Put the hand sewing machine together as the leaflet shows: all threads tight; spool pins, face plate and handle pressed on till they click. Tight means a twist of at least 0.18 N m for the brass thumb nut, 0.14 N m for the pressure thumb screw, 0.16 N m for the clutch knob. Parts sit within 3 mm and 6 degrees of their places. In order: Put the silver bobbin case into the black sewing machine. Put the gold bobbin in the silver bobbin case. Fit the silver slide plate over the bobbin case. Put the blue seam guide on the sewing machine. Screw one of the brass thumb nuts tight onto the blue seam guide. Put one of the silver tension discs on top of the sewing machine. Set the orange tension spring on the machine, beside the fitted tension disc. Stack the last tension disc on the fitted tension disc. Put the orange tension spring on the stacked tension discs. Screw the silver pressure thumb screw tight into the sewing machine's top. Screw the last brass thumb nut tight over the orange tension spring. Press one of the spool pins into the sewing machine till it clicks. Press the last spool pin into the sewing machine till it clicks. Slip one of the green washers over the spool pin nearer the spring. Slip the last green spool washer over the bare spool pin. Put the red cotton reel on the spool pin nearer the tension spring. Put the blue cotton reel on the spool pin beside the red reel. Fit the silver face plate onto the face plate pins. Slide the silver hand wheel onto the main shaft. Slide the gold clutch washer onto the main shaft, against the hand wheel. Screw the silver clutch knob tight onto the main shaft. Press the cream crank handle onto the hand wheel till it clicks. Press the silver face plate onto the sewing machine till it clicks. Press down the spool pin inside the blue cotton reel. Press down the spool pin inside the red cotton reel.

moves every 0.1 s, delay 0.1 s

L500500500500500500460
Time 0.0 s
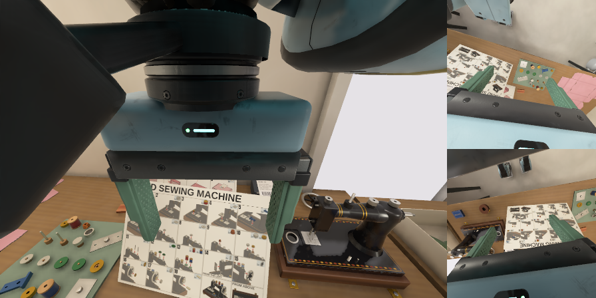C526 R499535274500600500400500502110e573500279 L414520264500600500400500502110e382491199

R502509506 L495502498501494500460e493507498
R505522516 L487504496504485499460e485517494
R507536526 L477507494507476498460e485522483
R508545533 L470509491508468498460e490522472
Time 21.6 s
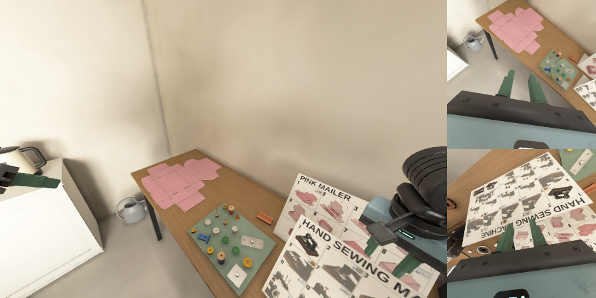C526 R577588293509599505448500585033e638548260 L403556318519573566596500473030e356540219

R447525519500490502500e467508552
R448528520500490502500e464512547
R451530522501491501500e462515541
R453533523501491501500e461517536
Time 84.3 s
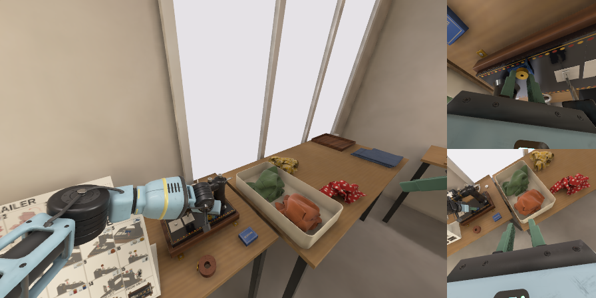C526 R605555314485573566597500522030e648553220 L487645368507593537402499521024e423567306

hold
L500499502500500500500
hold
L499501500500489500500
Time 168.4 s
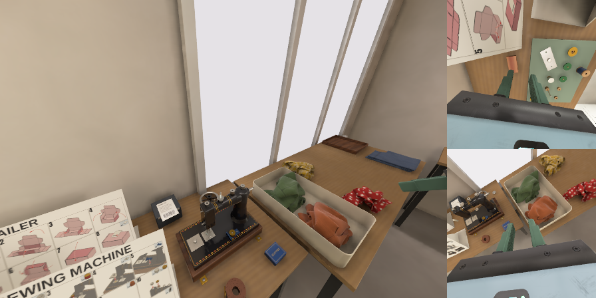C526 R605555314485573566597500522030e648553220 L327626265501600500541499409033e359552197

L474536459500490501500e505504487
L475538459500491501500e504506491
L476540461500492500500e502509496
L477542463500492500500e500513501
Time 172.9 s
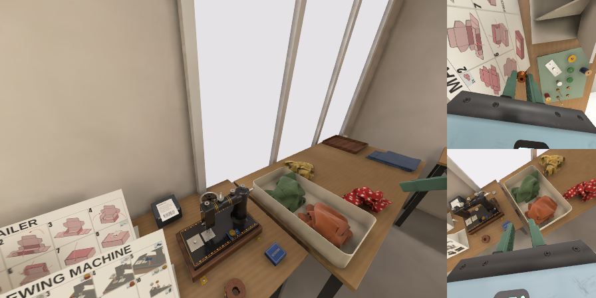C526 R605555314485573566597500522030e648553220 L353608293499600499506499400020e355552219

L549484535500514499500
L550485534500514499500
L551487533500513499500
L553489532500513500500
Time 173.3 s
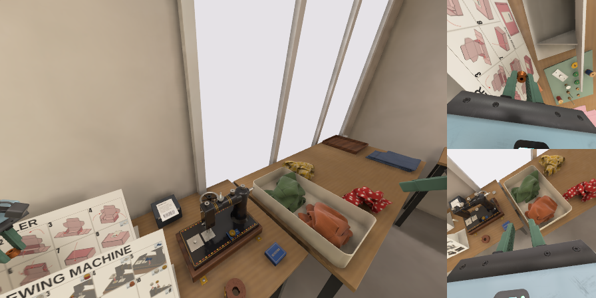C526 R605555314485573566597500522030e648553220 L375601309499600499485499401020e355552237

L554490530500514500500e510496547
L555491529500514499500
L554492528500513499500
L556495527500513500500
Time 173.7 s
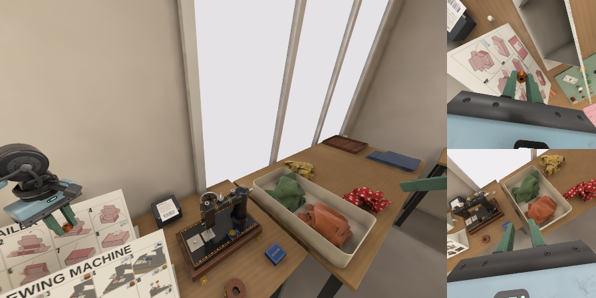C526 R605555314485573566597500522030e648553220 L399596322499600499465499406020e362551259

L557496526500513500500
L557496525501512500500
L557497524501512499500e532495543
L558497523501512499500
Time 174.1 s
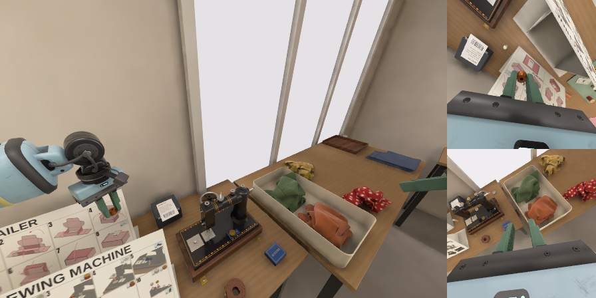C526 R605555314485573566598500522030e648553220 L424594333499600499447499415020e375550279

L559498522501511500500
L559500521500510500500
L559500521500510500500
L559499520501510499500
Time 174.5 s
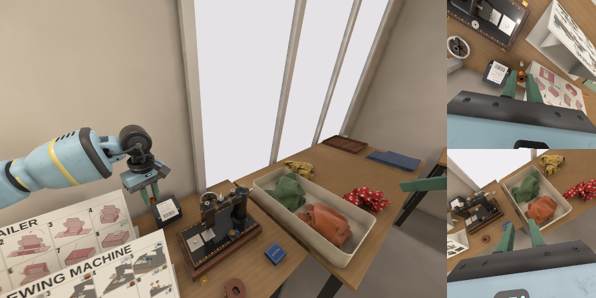C526 R605555314485573566598500522030e648553220 L450594342499600499434498425020e394549296

L558500519501510499500
L559501519501510500500
L560502518501509500500
L558503518501509500500
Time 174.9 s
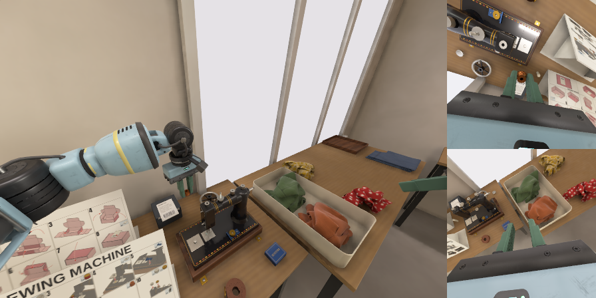C526 R605555314485573566598500522030e648553220 L477594351499600500423499436020e419548306

L554506517501508500500
L539510512501506500500
L523513508500504500500
L510509505500502499500
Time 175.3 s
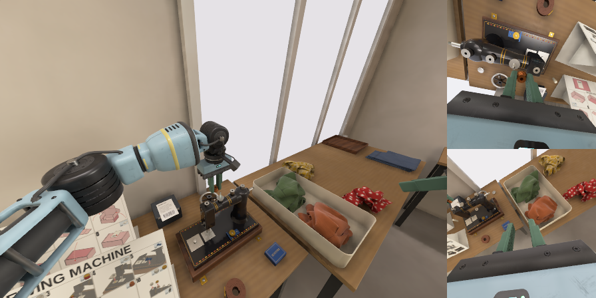C526 R605555314485573566597500522030e647553220 L497597356498600500417499445020e438549309

L503504502
hold
hold
hold
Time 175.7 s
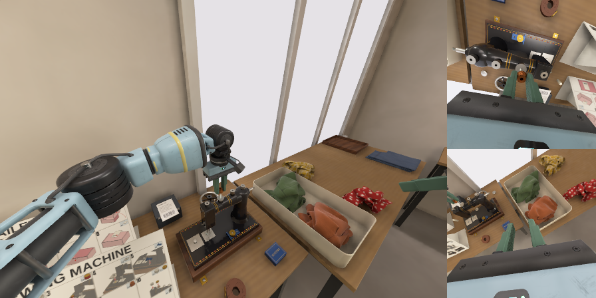C526 R605555314485573566597500522030e648553220 L499599357499600500416500446020e439550309

L500501501501500501500
L500503501
L501504501
L500505500
L500509500
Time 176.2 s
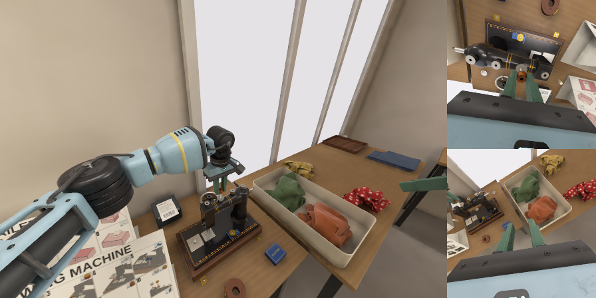C526 R605555314485573566597500522030e648553220 L500600358498600501416499446020e440550309

L499512500
L499512500
L500510500
L500507500
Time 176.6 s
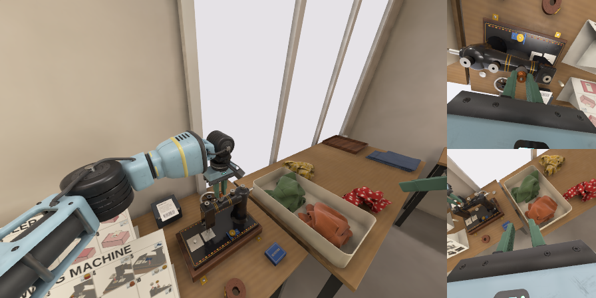C526 R605555314485573566597500522030e648553220 L499605358498600501416499446020e440553309

hold
hold
L500490500
L500481500
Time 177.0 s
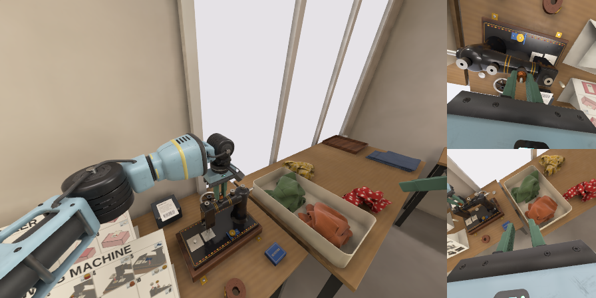C526 R605555314485573566597500522030e648553220 L499606358498600501416499446020e440553309

L503478502
L508482505
L518490512
L526499517
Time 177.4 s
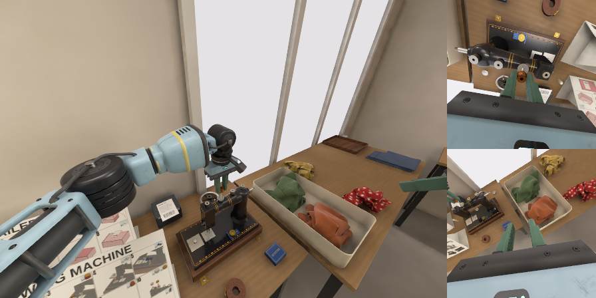C526 R605555314485573566597500522030e648553220 L502597360499600501416499446020e447549308

L525507516
L519512512
L510516507
L502517503
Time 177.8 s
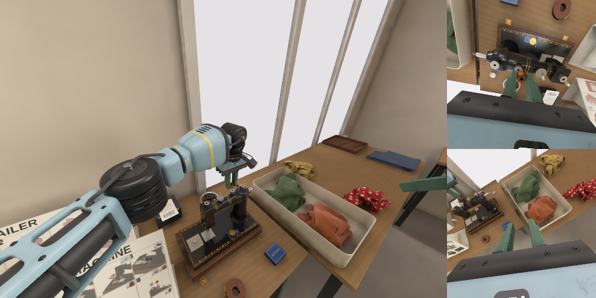C526 R605555314485573566597500522030e647553220 L511601365498600501416499446020e464550304

L499513501
L500507500
L500502500
hold
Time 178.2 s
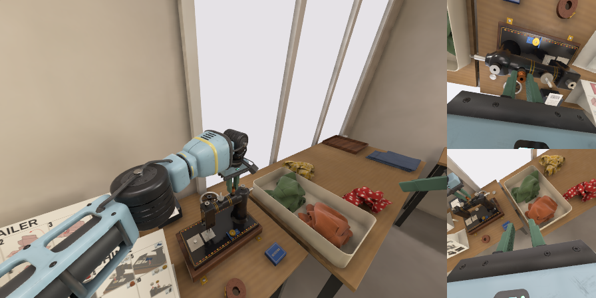C526 R605555314485573566597500522030e648553220 L512605366499600501416499446020e465552305

hold
hold
L500502500500500500510
L500502500500500500508
hold
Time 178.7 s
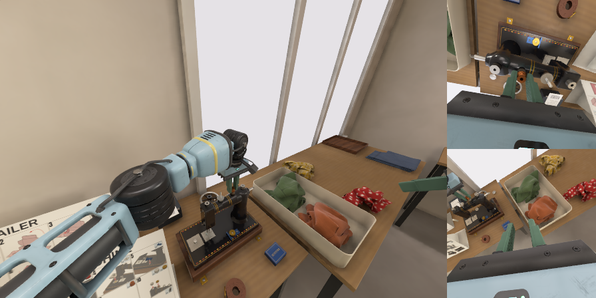C526 R605555314485573566597500522030e648553220 L512605366499600501416500446029e464552305

hold
L500494500
L500485500
L495477499499495500500
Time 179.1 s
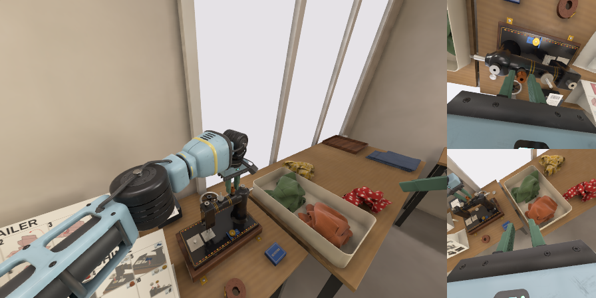C526 R605555314485573566597500522030e648553220 L512605366499600501416500446028e464552305

L486475498499484499500
L473477497498474498500
L462480494497467498500
L455487492496463498500
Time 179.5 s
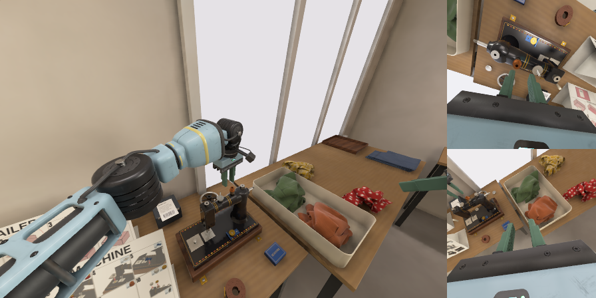C526 R605555314485573566597500522030e647553220 L505594365500600500430500428028e455547307

L453496490496462498500
L451506488496462499500
L450512487495462499500
L449515486495462499500
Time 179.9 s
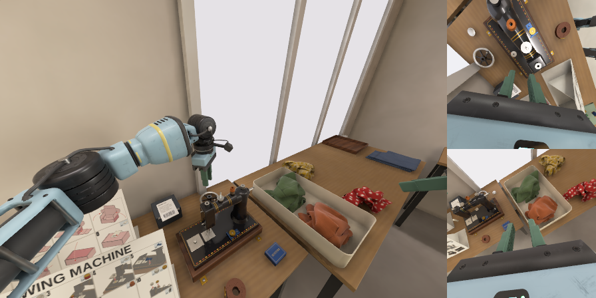C526 R605555314485573566597500522030e648553220 L485592361504600496480497402028e429548308

L448515486495462500500e449507486
L447514486494462501500
L446512486493463501500
L445512486493463501500
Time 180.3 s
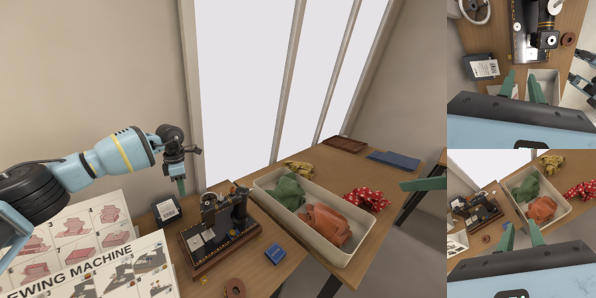C526 R605555314485573566597500522030e648553220 L459599354508599492544489411028e401553300

L444509487493463501500
L444506488493464502500
L446504488493464502500
L453503489493469502500
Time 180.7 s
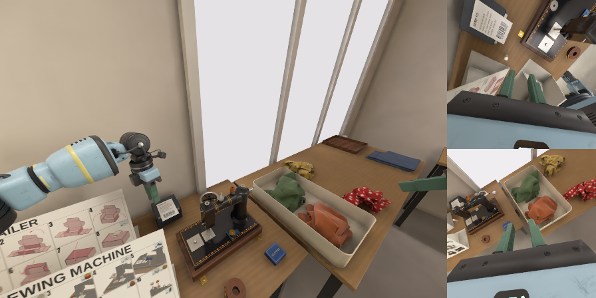C526 R605555314485573566597500522030e648553220 L434603349512598487585483449028e384555289

L463502492494476502500
L478501495497485501500
L491501498499494501500
hold
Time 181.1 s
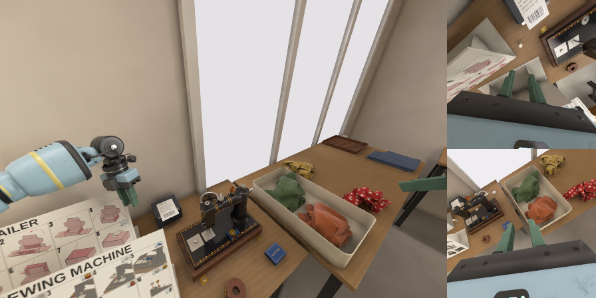C526 R605555314485573566597500522030e648553220 L420604346515598485596482480028e379555284

hold
hold
hold
B500499499
B501496491
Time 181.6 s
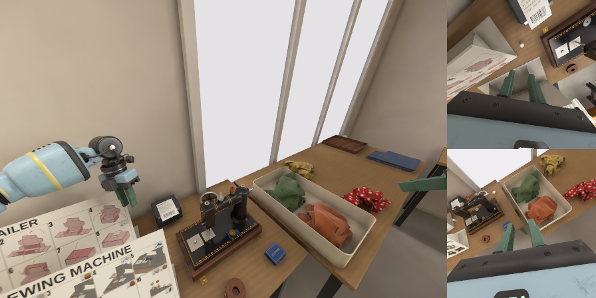C526 R605555314485573566597500522030e648553220 L420604346514598485596483480028e379555284

B502491476
B504486459
B506481446
B506478438
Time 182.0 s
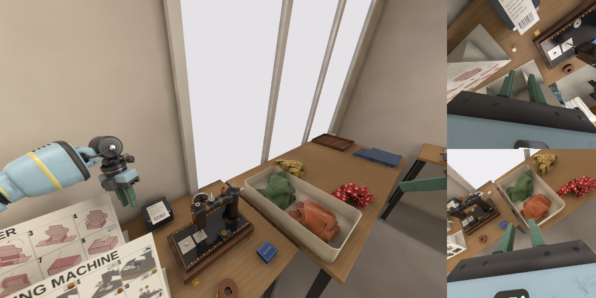C526 R605555314485573566598500522030e649553217 L420604346515598485596482480028e382555288

B506477435
B506478438
B506480445
B505485456
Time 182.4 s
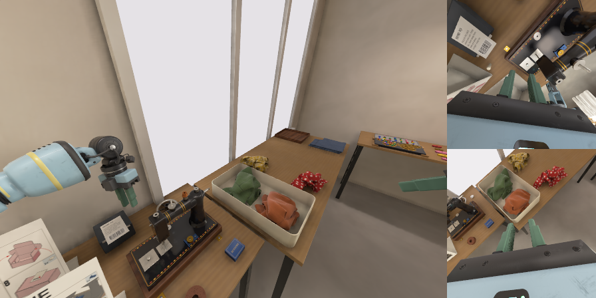C526 R605555314485573566597500522030e647553220 L420604346514598485596483480028e379555284

B503491472
B501496488
hold
hold
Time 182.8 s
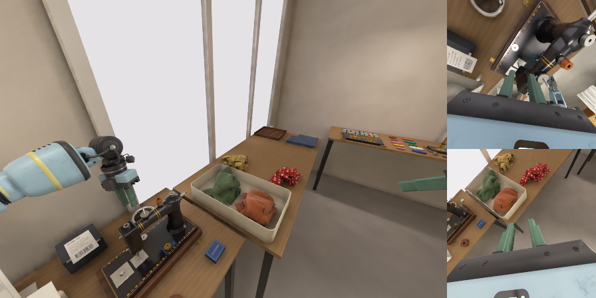C526 R605555314484573566597500522030e647553220 L420604346514598485596483480028e378555284

hold
hold
hold
hold
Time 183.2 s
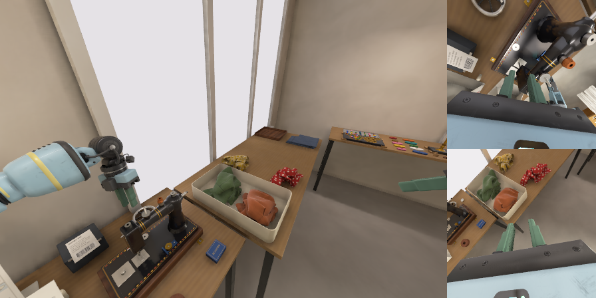C526 R605555314485573566597500522030e647553220 L420604346514598485596483480028e379555284

hold
L497513502498492501513
L494527503496483501500
L493541504494476502500
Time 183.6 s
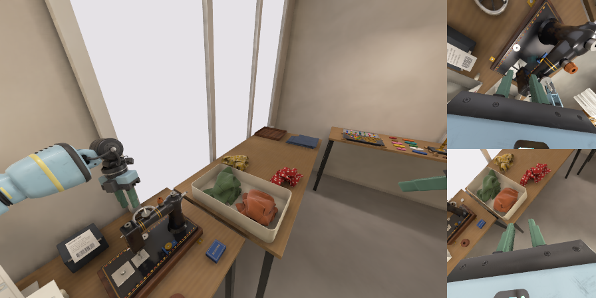C526 R605555314485573566597500522030e647553220 L419610347515597484598483492041e379557284

L493548504493472503500
L498552502493470503500
L502549500493469503500
L506543497492469504500
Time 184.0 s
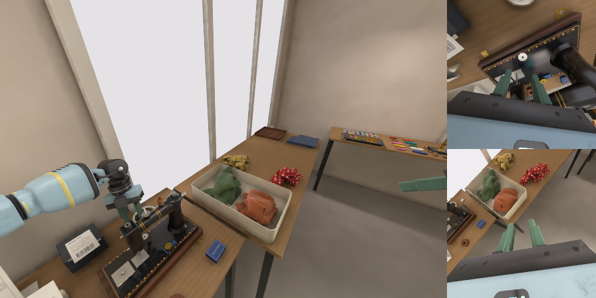C526 R605555314485573566597500522030e648553220 L418629347519596481594488532041e381564285

L509535496492471504500
L508525496493476503500
L505516497495483502500
L503508498497491501500
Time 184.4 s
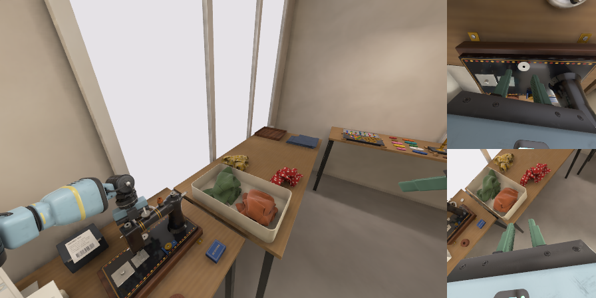C526 R605555314485573566597500522030e648553220 L421643346522595478572499569041e385572287

hold
hold
hold
L501505500501500501500
L502511501
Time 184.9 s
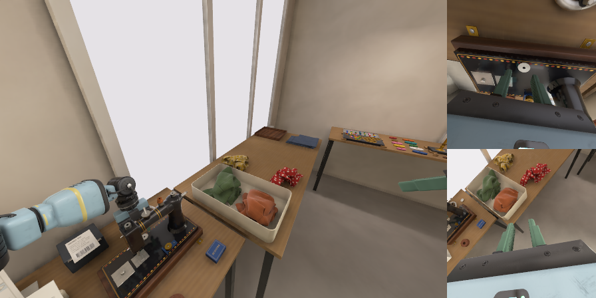C526 R605555314485573566597500522030e648553220 L421644346522595478571500571041e385572287

L502513501
L501511501
L501508500
L500505500
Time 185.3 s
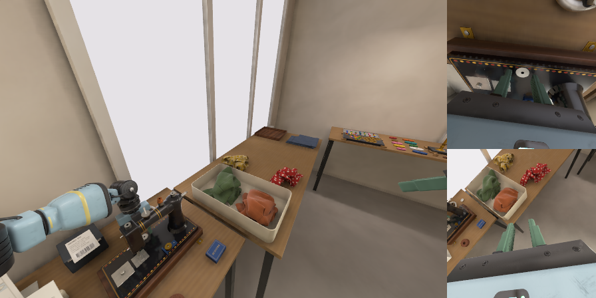C526 R605555314485573566597500522030e648553220 L422649346522595478570500571041e387574287

L500502500
hold
L500501500500500501483
hold
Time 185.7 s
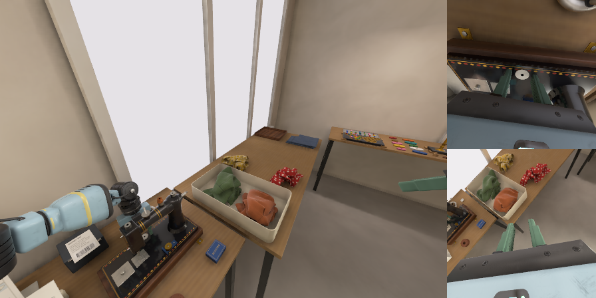C526 R605555314485573566597500522030e648553220 L422650346521595478570500571040e387575288

hold
hold
hold
L500501499500500500496
hold
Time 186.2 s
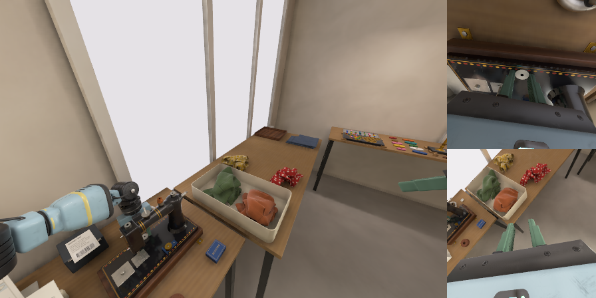C526 R605555314485573566597500522030e648553220 L422650346521595479570500571027e387575287

hold
L499492500
L499482501
L498473504
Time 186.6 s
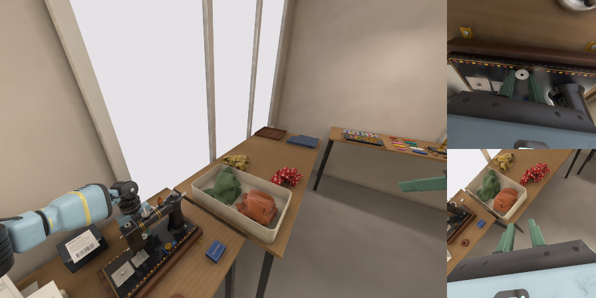C526 R605555314485573566597500522030e648553220 L422646346521595479570500571027e386573287

L498468505
L498459506
L500450505e496476502
L504445502e496474502
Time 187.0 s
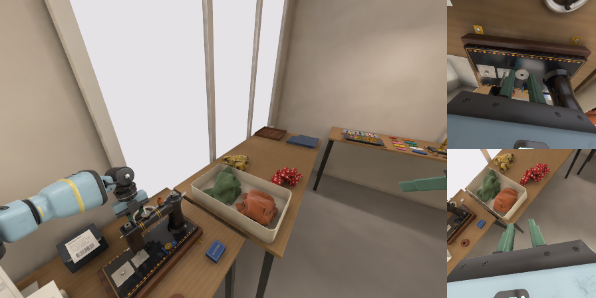C526 R605555314485573566597500522030e648553220 L421629348521596479570500571027e384565287

L507445499
L513447495
L519451490
L524462486
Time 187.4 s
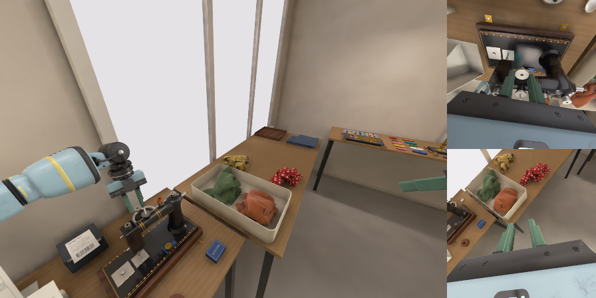C526 R605555314485573566597500522030e648553220 L426605346520596479570500571027e382555287

L525474484
L521488485
L516497489
L509501494
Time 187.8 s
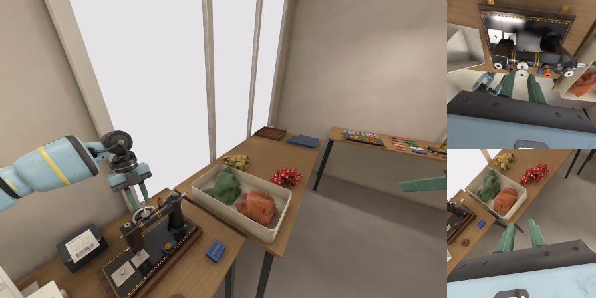C526 R605555314485573566597500522030e648553220 L436598339520596479570501571027e381553287

L504501498
hold
hold
hold
L499502500
